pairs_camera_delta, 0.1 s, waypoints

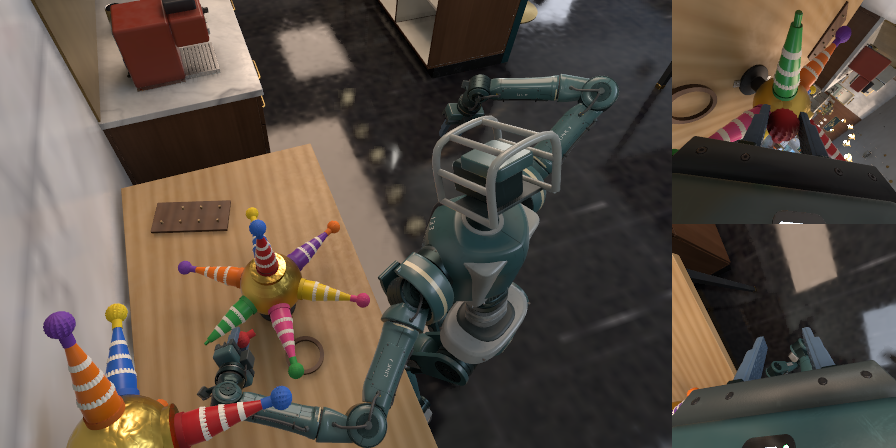R 372 -297 1517, -17 42 89, 97 -9 22, 50. L -242 291 1185, -4 -40 91, -39 -83 -39, 39. Base. Camera 1334, -1 -59 -81

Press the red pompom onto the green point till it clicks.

R: position x=+0 y=-1 z=+0 rotation rx=+0.4 ry=+0.1 rz=+0.0 | L: position x=-71 y=+42 z=+15 rotation rx=-1.2 ry=-4.9 rz=-5.0 grip=-3 | base forward=+0 left=-1 turn_left=+0.0
